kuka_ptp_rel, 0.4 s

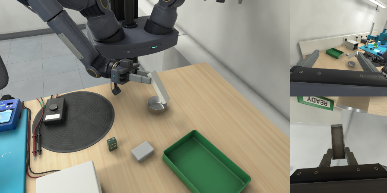R joints 32 53 16 118 116 68 -29, 534 -117 135, 75 65 13, -59 75 -29, 37. L joints 29 -9 -4 136 89 63 38, 401 214 315, 78 -62 -7, -62 -78 -3, 110. Torso joints 441. Camera 990 -334 534, -66 29 -69, 37 93 3

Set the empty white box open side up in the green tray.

R: PTP_REL {A1 -8.10, A2 -3.58, A3 -5.21, A4 -15.90, A5 -18.29, A6 -9.90, A7 0.67}
R: GRIP(32.2)
